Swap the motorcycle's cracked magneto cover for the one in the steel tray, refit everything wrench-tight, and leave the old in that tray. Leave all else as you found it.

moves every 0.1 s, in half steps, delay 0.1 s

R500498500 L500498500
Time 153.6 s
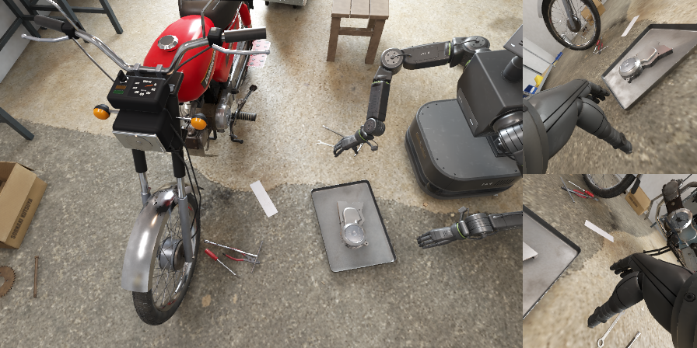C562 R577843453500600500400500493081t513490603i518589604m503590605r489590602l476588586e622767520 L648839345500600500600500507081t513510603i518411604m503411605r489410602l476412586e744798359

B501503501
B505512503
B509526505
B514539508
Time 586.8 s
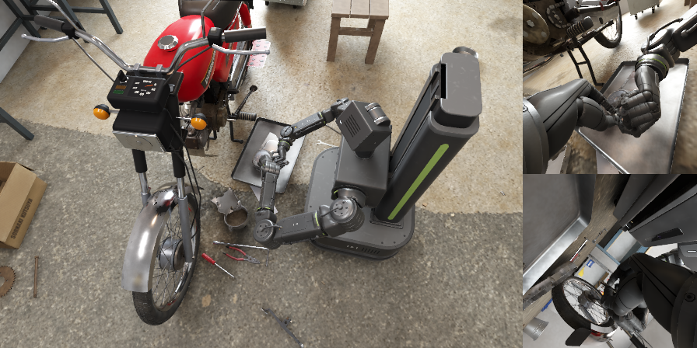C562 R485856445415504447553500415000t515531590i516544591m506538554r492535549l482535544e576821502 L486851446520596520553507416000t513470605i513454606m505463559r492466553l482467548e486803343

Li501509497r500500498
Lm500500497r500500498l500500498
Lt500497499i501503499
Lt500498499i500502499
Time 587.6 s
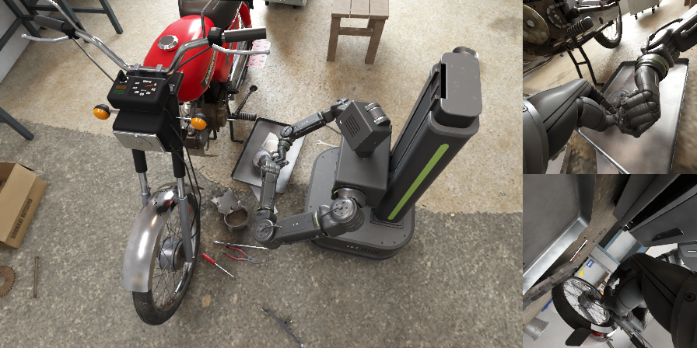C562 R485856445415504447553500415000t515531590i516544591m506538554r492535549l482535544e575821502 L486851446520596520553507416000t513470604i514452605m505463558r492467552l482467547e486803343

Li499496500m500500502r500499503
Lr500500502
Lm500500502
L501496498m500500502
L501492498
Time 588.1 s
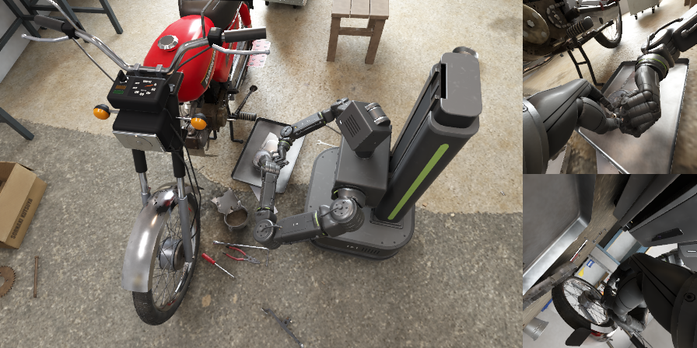C562 R485856445415504447553500415000t515532590i516544591m506538554r492535549l482535544e576821502 L486851446520596520553507416007t513475605i513446605m505463561r492466556l482467550e486803343

L500488500m500500502
L500484500m500500501
L500486500
hold
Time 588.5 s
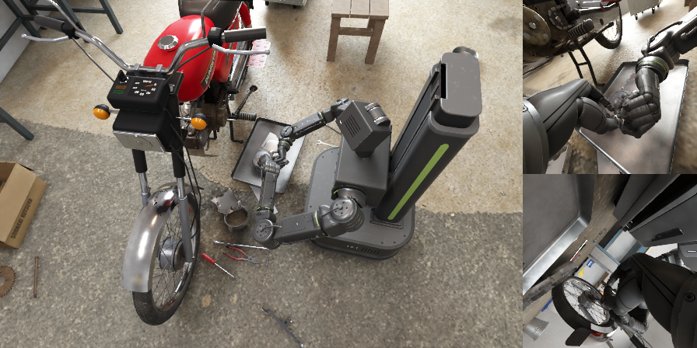C562 R485856445415504447553500415000t515532590i516544591m506538554r492535549l482535544e576821502 L486849446520596520553507416008t513475605i513446605m505463562r492466556l482467550e485802343

L500494500
hold
hold
hold
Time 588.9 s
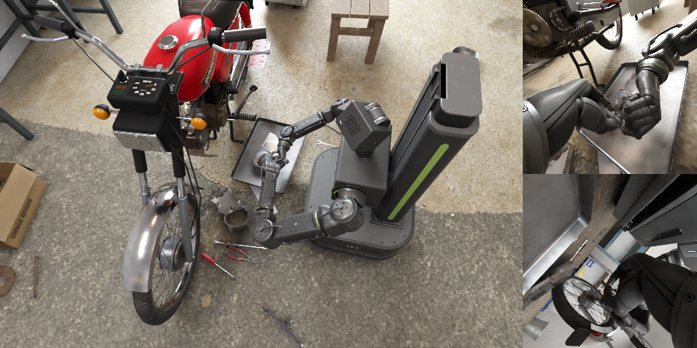C562 R485856445415504447553500415000t515532590i516544591m506538554r492535549l482535544e576821502 L486848446520596520553507416008t513475605i513446605m505463562r492466556l482467550e485802343

L499500502493516499500t499499500
L497502503487530499500t500494499i501505499m500500499r500500499
L496502505483540498500t499499500i500502500m499500500r499500500
L496502505480542498500i500501500m500500501
L495502503480542498500t500502500m500500501
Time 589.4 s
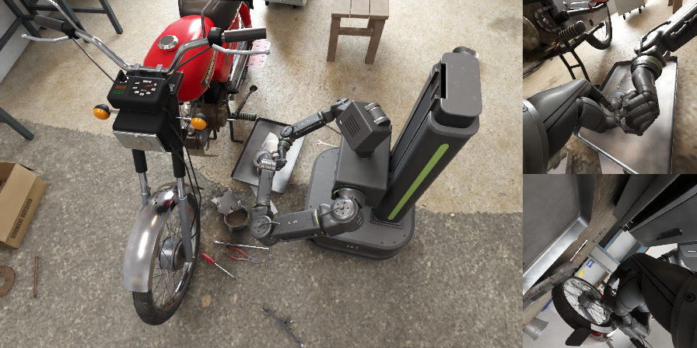C562 R485856445415504447553500415000t515532590i516544591m506538554r492535549l482535544e576821502 L486849446522597514544503410004t513472604i513448605m505463562r492466555l482467550e483797346

L497504503483538498500
L499510502489528498500
L500512500
hold
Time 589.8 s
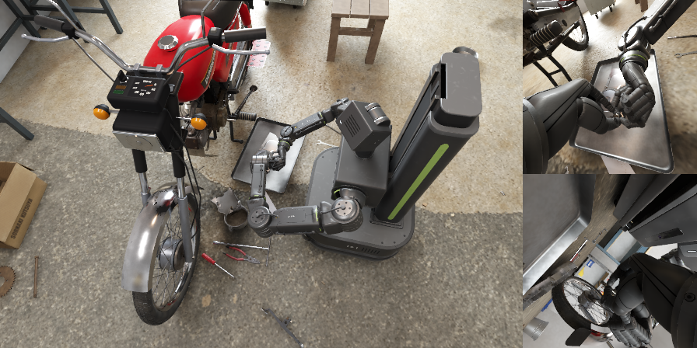C562 R485856445415504447553500415000t515532590i516544591m506538554r492535549l482535544e576821502 L486850447525597497521491403005t513474604i513448605m505464563r491466556l482467550e481792352

hold
hold
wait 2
Lt500495500i500504500
L498498499500498500500
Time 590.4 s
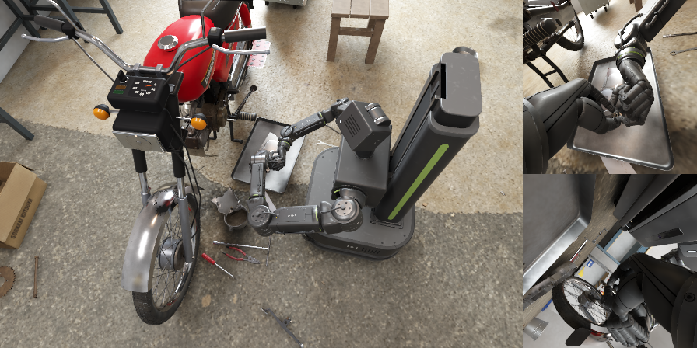C562 R485856445415504447553500415000t515532590i516544591m506538554r492535549l482535544e576821502 L486851447525597495518490402005t513474604i513448605m505464563r491466556l482467550e481792353

Li501505500
hold
Lt500496499i501505499m500500499r500500499
Lt501493497i501507497m500500497r500500497l501500498
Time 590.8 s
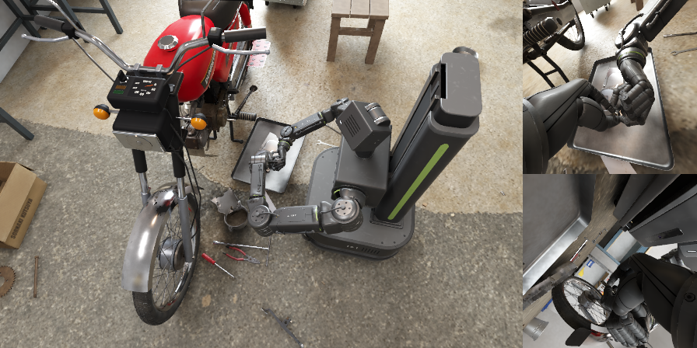C562 R485856445415504447553500415000t515532590i516544591m506538554r492535549l482535544e576821502 L485851446525597495519490402000t513470605i513451606m505464563r491466556l482467550e481792353

hold
Lt501492497i501508497m500500497
Lt500492498m500500497r500500498l500500498
Lr500500498
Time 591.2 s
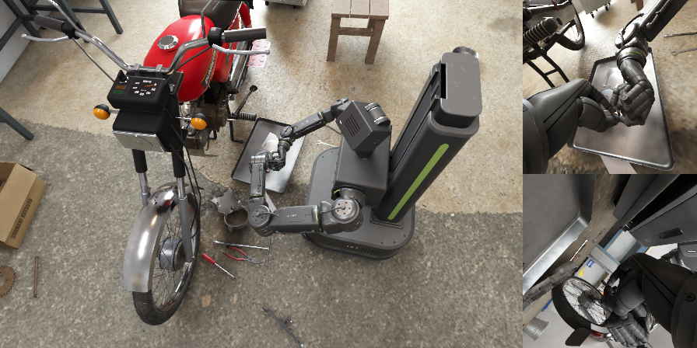C562 R485856445415504447553500415000t515532590i516544591m506538554r492535549l482535544e576821502 L485851446525597495519490402000t513469604i514452605m505463560r491466553l482467548e481792353

Lm500500497r500500498l500500498
hold
Rt500502499i500498499 Lt501493498m500500497r500499498l501499498
Rt501500500i500499500
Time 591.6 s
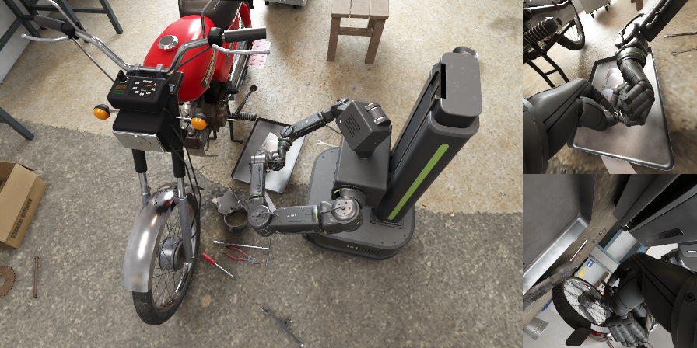C562 R485856445415504447553500415000t515532590i516544591m506538554r492535549l482535544e576821502 L485851446525597495519490402000t513469604i513452605m505463556r491466551l482467546e481792353

Rt500499500i500501500
Rt500498500i500502500
Rt500497500i500503500 Lm500499499r500499499l500500499
Rt500497500i500503500
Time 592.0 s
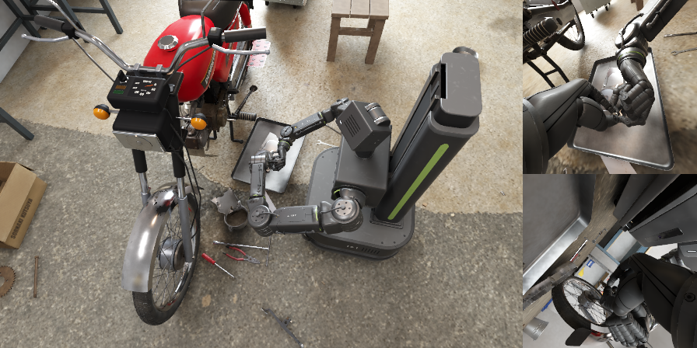C562 R485856445415504447553500415000t515530590i516546592m506538554r492535549l482535544e576821502 L485851446525597495519490402000t513469604i513453605m505463555r492466549l482466544e481792353

Rt500496500i499506500m500499503r500500502l500500501
Rm500499506
Rt499498500i499504500m500499506r500499505l501498503
Rm500500505l500499503
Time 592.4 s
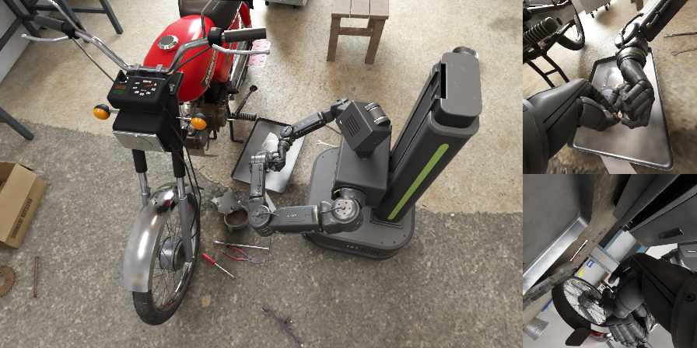C562 R485856445415504447553500415005t515526590i515552592m506536558r492535550l482535545e576821502 L485851446525597495519490402000t513469604i513453605m505462554r492465549l482466544e481792353

Rr500499504
Rl500500501
Rm499500501l501499502
Rr500500501l501499502
hold
Rm500500501l500500501
hold
R506498502
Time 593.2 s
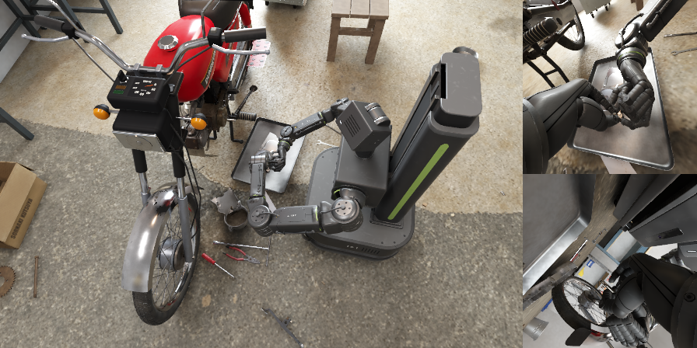C562 R485856445415504447553500415007t514526590i515553592m505536562r492534555l482533550e576821502 L485851446525597495519490402000t513469604i513453605m505462554r492465549l482466544e481792353

R512498508
R522498514
R531496519t500499500i500501500
R547486528
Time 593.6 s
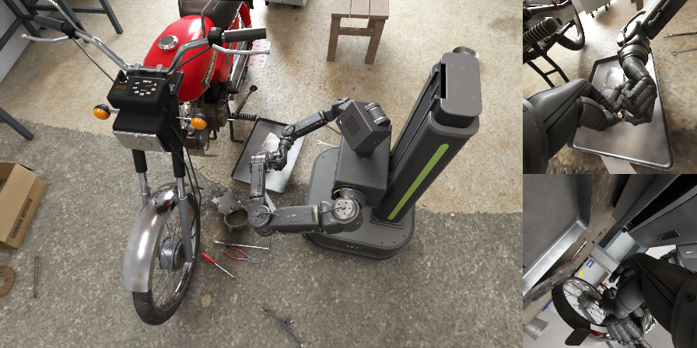C562 R488856447415504448552500415007t514526590i515553592m505536562r492534556l482533550e577821503 L485851446525597495519490402000t513469604i513453605m505462554r492465549l482466544e481792353

R562478536i500501500
R563474537
R553476530
R534484519
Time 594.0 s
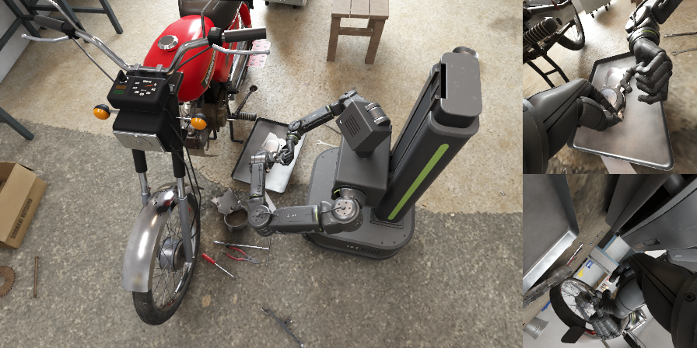C562 R497853453415505448552500415008t514525590i515554592m505536563r492534556l482533550e585815507 L485851446525597495519490402000t513469604i513453605m505462554r492465549l482466544e481792353

hold
hold
Lt502492498i501507498
hold
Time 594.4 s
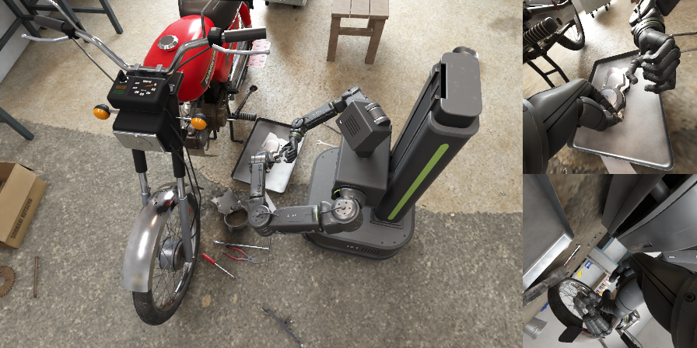C562 R500851454415504447553500415008t514525590i515554592m505536563r492534556l482533550e589812509 L485851446525597495519490402000t513469604i513453605m505462554r492465549l482466544e481792352

hold
B500500498
B500501492
B500503482
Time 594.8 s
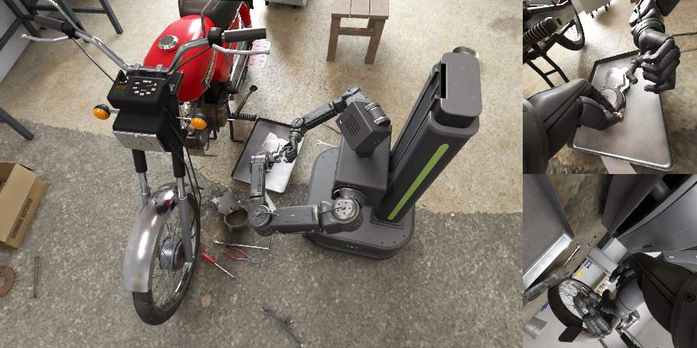C562 R500851455415504448552500415008t514525590i515554592m505536563r492534556l482533550e589812509 L486851447525597495519490402000t514468604i513452606m505462554r492465549l482466544e481792353

B501505471
B501506462
B501507453
B501508445
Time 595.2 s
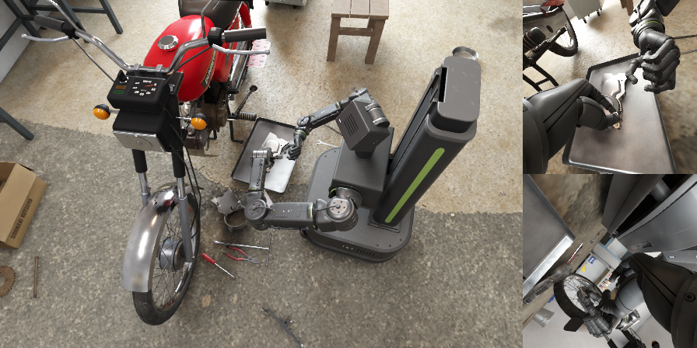C562 R505851460411504455545500410008t514525590i515554592m505536563r492534556l482533550e596812507 L490851453525597493510490401000t514468604i513452606m505462554r492465549l482466544e477792359

B501509437
B501510431
B501511425
L500498500502500501500 B502512421
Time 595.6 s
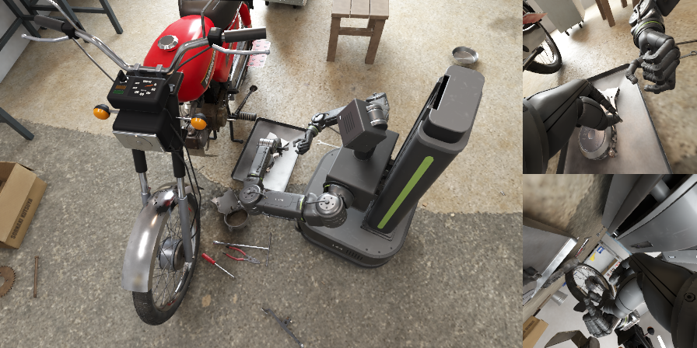C562 R515851468405504470530500405008t514525590i515554592m505536563r492534556l482533550e615812500 L499851464523597489494490401000t514468604i513452606m505462554r492465549l482466544e472792374

Le499492504 B502512417
B502513415
B502513414
Lt500494498i501508497 B502513415
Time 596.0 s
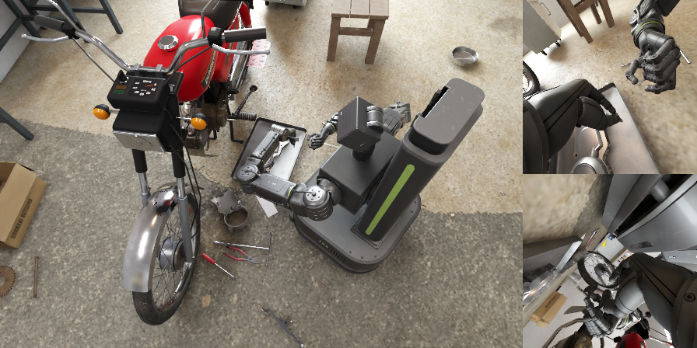C562 R533851477400504493507500400008t514525590i515554592m505536563r492534556l482533550e636812485 L516851477520597485471491405000t514468604i513452606m505462554r492465549l482466544e468791396

B502512416
B502512419
B502512422
B502511427
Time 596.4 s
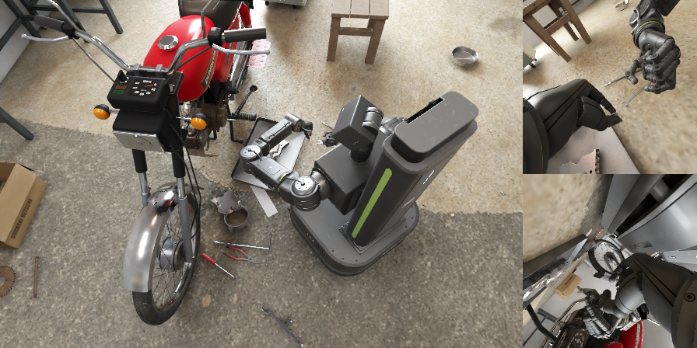C562 R554851482402504520480500402008t514525590i515554592m505536563r492534556l482533550e654812464 L538851487515597480447491416000t513469605i513453605m505462554r492465549l482466544e470791419

B501510433
B501509440
B501508448
B501506456
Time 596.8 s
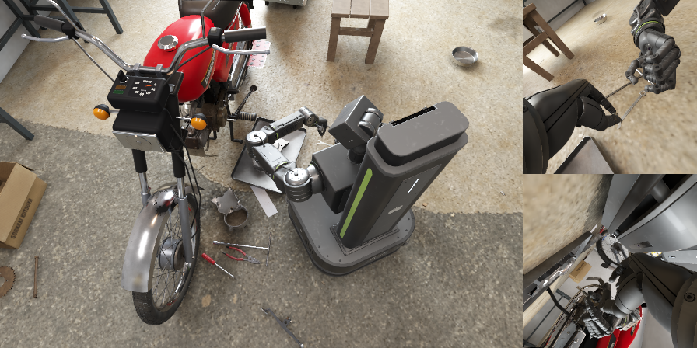C562 R570851482408504538462500408008t514525590i515554592m505536563r492534556l482533550e665812445 L555851490511597477432491427000t513469605i513453605m505462554r492465549l482466544e475791437

B501505466
B500504475
B500502485
hold
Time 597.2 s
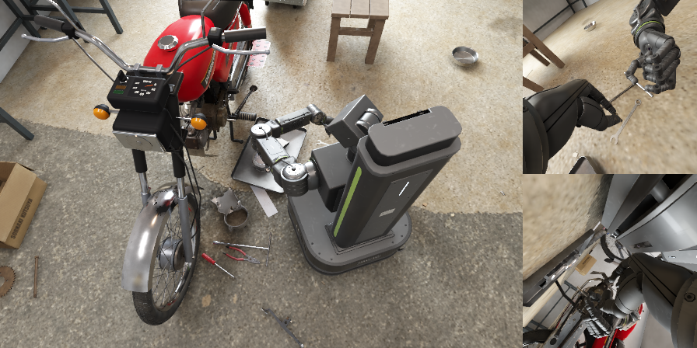C562 R577851482411504546454500411008t514525590i515554592m505536563r492534556l482533550e669812434 L562851490509597476426491433000t513469605i513453605m505462554r492465549l482466544e480791446

hold
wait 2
R500500500 L500500500
R500510500e500512500 L500510500e500512500
R500524500e500526500 L500524500e500526500
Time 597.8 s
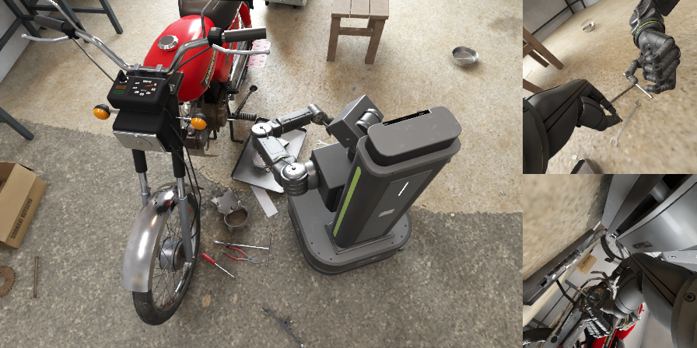C562 R578851482412504547453500412008t514525590i515554592m505536563r492534556l482533550e670812433 L564851490509597476425491434000t513469605i513453605m505462554r492465549l482466544e480791447

R500534500e500536500 L500534500t500492497i501507498e500536500
R500530500e500532500 L500530500e500532500
hold
hold
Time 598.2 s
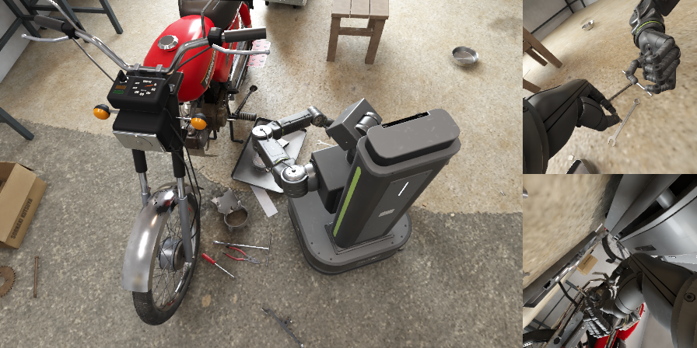C562 R578856482412504547453500412008t514525590i515554592m505536563r492534556l482533550e670817433 L564856490509597476425491434000t513468604i513452606m505462554r492465549l482466544e480796447

hold
L474500496501490498500
L444502494501480498500
L409504492503468497500
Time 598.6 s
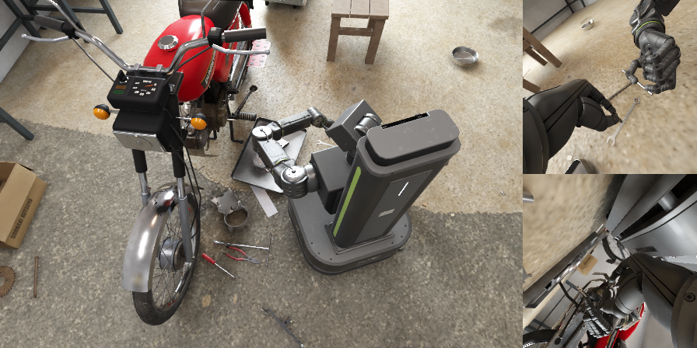C562 R578857482412504547453500412008t514525590i515554592m505536563r492534556l482533550e670818433 L563857490509597477426491433000t512468604i513452606m505462554r492465549l482466544e480797446

L387506489504460498500t501494498
L375508488504454498500
R497498500 L370508487504452498500
R490498505493504499500 L367508488503452497500e416498416
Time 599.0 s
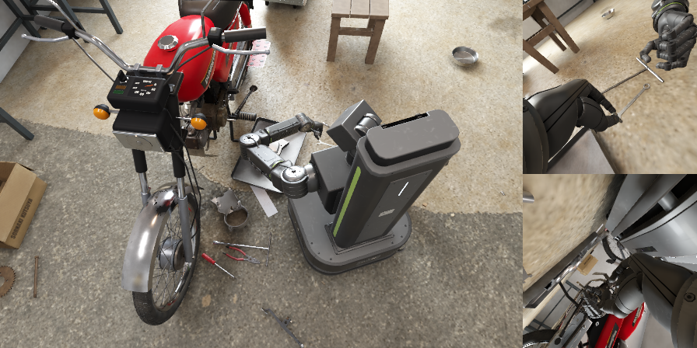C562 R578857482412504547453500412008t514525590i515554592m505536563r492534556l482533550e670818433 L549858489514597481439493421000t512468604i513452606m505462554r492465549l482466544e465798437

R479498511483510498500 L367508488503452497500e423496414
R467498519471518496500 L367508488503452497500e433498412
R458496524464522495500 L369508489504452498500e442498412
R451494529461524495500 L369508489504452498500e449496413
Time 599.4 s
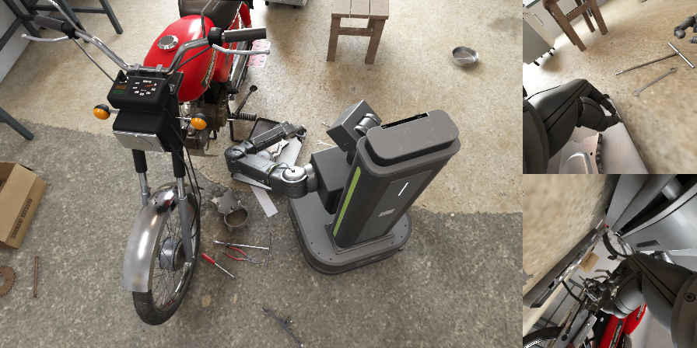C562 R575857483414509550449493414008t514525590i515554592m505536563r492534556l482533550e669819434 L524859487521597488467496406000t512469604i513452606m505462554r492465549l482466544e452797422

R450494530459524496500 L369508489504452498500e455490418
R451496532459526496500 L370510490504454498500
R451496532459526496500 L374512496504456498500
R451496532460526494500 L383518506503464500500
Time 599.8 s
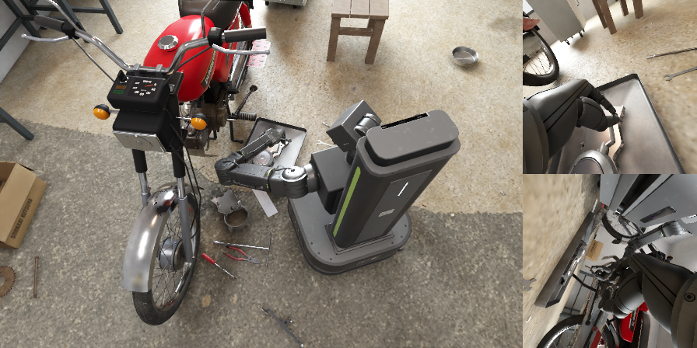C562 R568857488421522557439478424008t514525590i515554592m505536563r492534556l482533550e666821437 L504861485524597496491498400000t512469604i513452606m505462554r492465549l482466544e444796407

R451496532460524494500 L395524517503474500500
R451494532460524494500 L411528529
R450494533459524496500 L423532536
R450494533459526496500 L441534534
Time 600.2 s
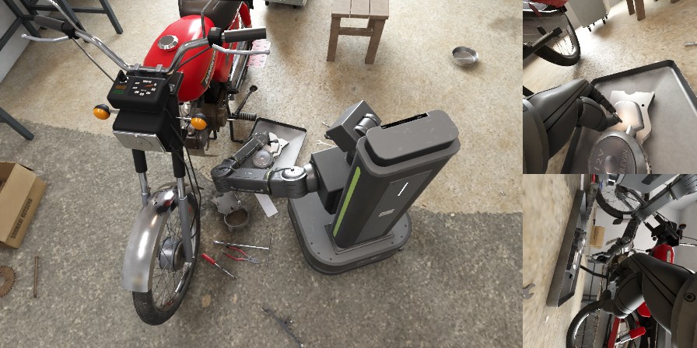C562 R559857494432541561427462443008t514525590i515554592m505536563r492534556l482533550e662821442 L483865487525597503512500401000t512469604i513452606m505462554r492465549l482466544e441795401

R450496533459526496500 L455534527
R450496533460526494500 L476528516t502493498i501508497
R450494533460524494500 L489522509
R451494534460524494500
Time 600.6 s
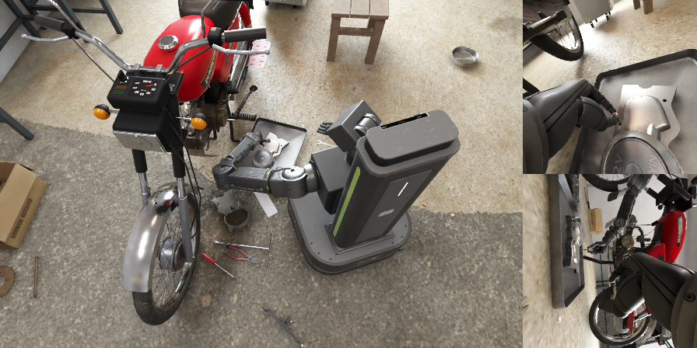C562 R550857500442558558419453466008t514525590i515554592m505536563r492534556l482533550e657819452 L475870492525597503512500401000t513469604i513452606m505462554r492465549l482466544e442796404

R451494534459524496500 L500506500
R451496534459526496500
R453496536459526496500
R451496534460524494500
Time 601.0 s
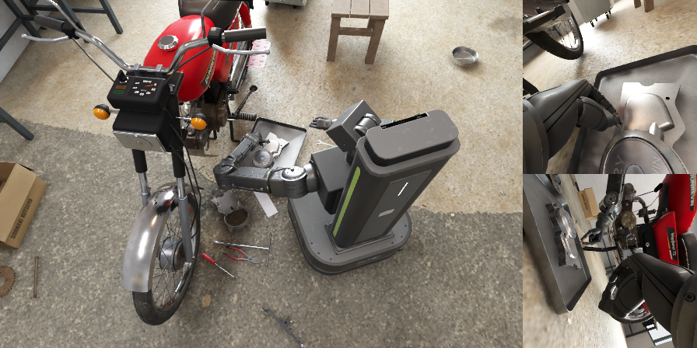C562 R542857506452572550414450490008t514525590i515554592m505536563r492534556l482533550e650813464 L474872493525597503512500401000t513469604i513453605m505462554r492465549l482466544e443797405

R450496536460524494500
R450496536460524494500
R450496536457526494500
R453494536459526496500
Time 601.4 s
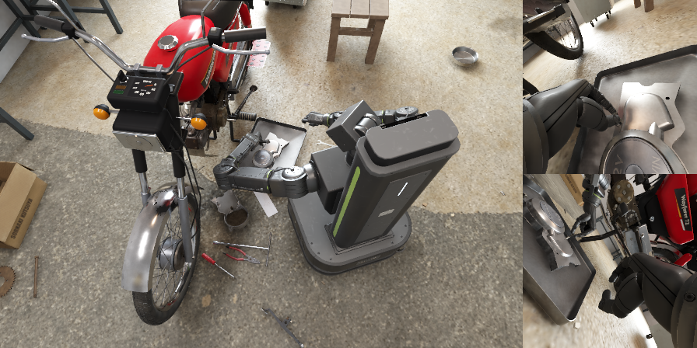C562 R534857511461584537413453514008t514525590i515554592m505536563r492534556l482533550e639806474 L474872493525597503512500401000t513469604i513453605m505462554r492465549l482466544e443797405

R453494536460524494500
R460496531467520495500
R466496524474516496500
R481496513484510497500
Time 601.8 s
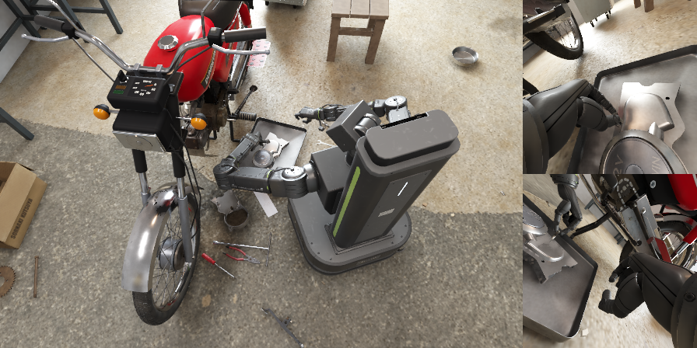C562 R526857517468592521415462536008t514525590i515554592m505536563r492534556l482533550e627798482 L474872493525597503512500401000t513469604i513453605m505462554r492465549l482466544e443797405

R492496506493506499500
hold
hold
hold
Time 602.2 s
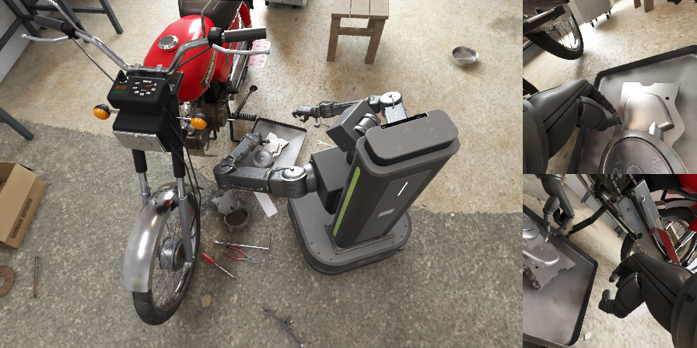C562 R524857518470594516416466543008t514525590i515554592m505536563r492534556l482533550e623795483 L474872493525597503512500401000t513469604i513453605m505462554r492465549l482466544e443797405

L494498500
L490498502
L490504502
L494508500
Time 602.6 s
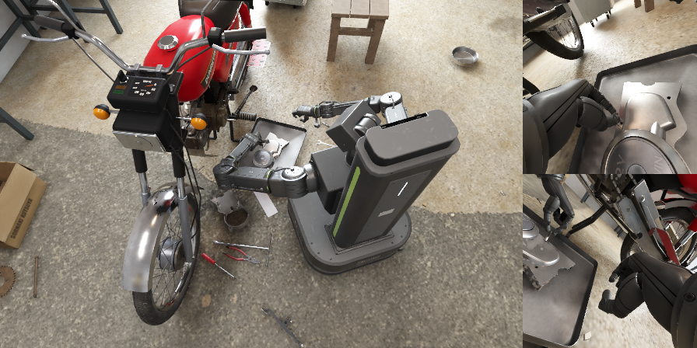C562 R524857518470594516416466543008t514525590i515554592m505536563r492534556l482533550e623795483 L473872493525597503512500401000t513469604i513453605m505462554r492465549l482466544e443797405

hold
L500504500
hold
hold
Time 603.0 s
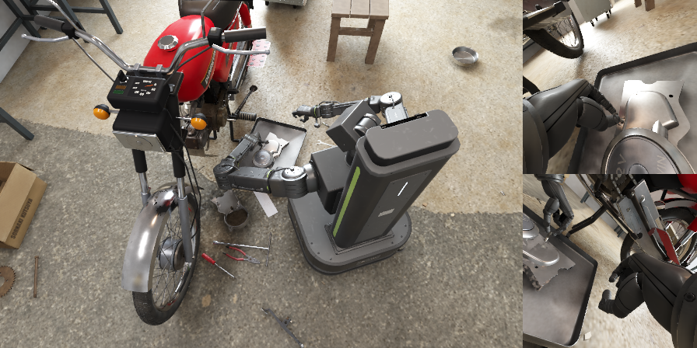C562 R524857518470594516416466543008t514525590i515554592m505536563r492534556l482533550e623795483 L473874493525597503512500401000t513469604i513453605m505462554r492465549l482466544e443798405

hold
L500502500
L500504500
L500508500
L500510500e503500508
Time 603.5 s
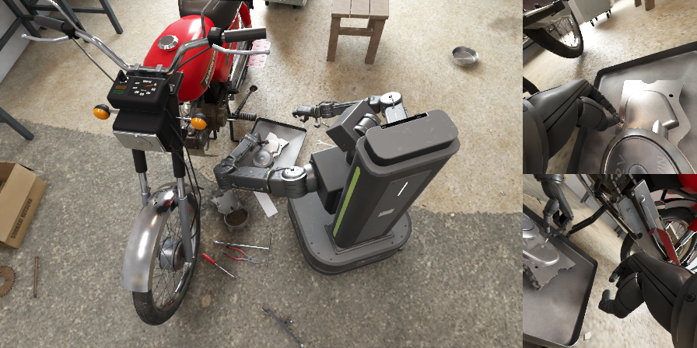C562 R524857518470594516416466543008t514525590i515554592m505536563r492534556l482533550e623795483 L473874493525597503512500401000t513469604i513453605m505462554r492465549l482466544e443798405

L500514500
L500514500
Lt499493498
L501504498
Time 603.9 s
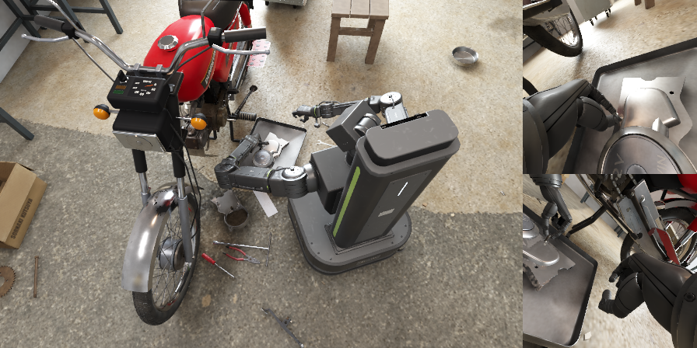C562 R524857518470594516416466543008t514525590i515554592m505536563r492534556l482533550e623795483 L473876493525597503512500401000t514469604i513453605m505462554r492465549l482466544e444798406

hold
hold
Lt502492498
hold
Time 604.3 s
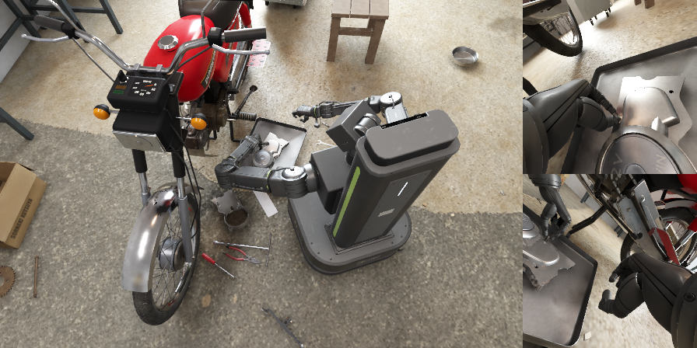C562 R524857518470594516416466543008t514525590i515554592m505536563r492534556l482533550e623795483 L473877493525597503512500401000t512469604i513453605m505462554r492465549l482466544e444799406

hold
Lt500496499i500504499
Lt499500500i500501500
Lt499501500i500499500
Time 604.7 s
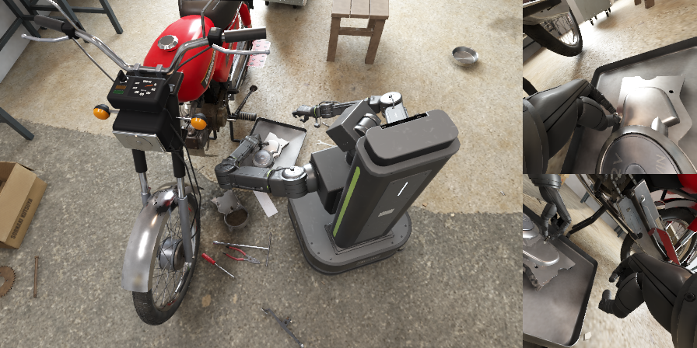C562 R524857518470594516416466543008t514525590i515554592m505536563r492534556l482533550e623795483 L473877493525597503512500401000t513469605i513453605m505462554r492465549l482466544e444799406

Lt500502500i500499500
Lt500502500i500498500
Lt500502500
Li500498500
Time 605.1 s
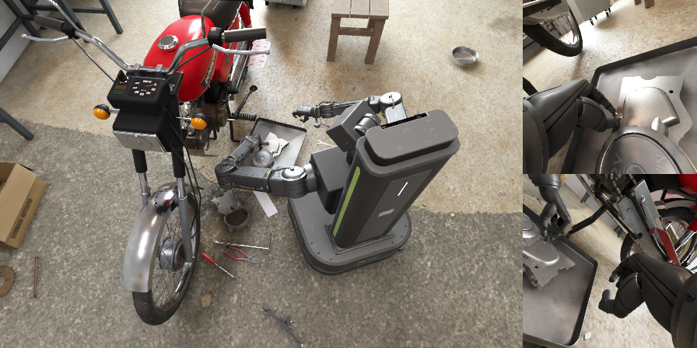C562 R524857518470594516416466543008t514525590i515554592m505536563r492534556l482533550e623795483 L473877493525597503512500401003t512472605i513451606m505462554r492465549l482466544e444799406

Lm500501504r500501502l500500502
Lm500500504r500502503l500501503
Lm500501506r500501505l500501502
Ll501502503
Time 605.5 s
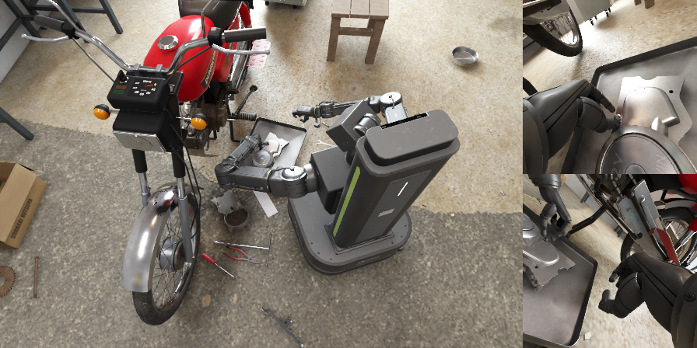C562 R524857518470594516416466543008t514525590i515554592m505536563r492534556l482533550e623795483 L473877493525597503512500401004t512473605i513449606m505463557r492466550l482466545e444799406

Lm500501503r500499503
Lm500500502r500500502
Lm500500502l500500501
Ll500500501
